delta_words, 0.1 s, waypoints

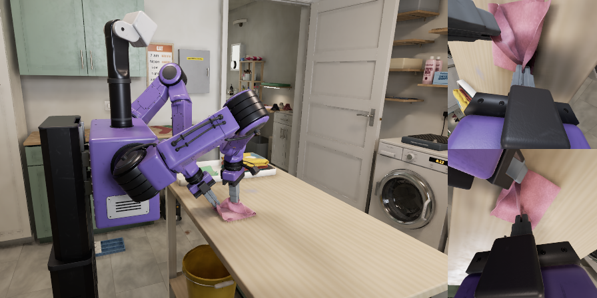R 51 452 1055, 7 99 11, 42 -13 90, 2. L -21 490 1100, 56 81 16, -76 58 -31, 5. Base. Camera 1357, 1 24 97, 100 -2 0

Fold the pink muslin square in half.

R left 9 down 5 near 18 tipaway 4 cw 15 tipright 2 close 1 L right 0 tipaway 0 open 2 B500500500
